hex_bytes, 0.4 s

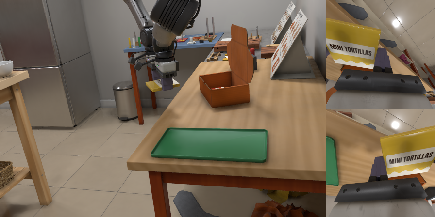R -27 355 1181, -3 100 6, -29 -6 96, 0. L -65 353 1304, 2 100 -6, -28 7 96, 0. Base. Camera 469, -4 35 94, 99 12 0

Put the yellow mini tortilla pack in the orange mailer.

800800800800800800FFF800800800800800800FFF8558AB7C9
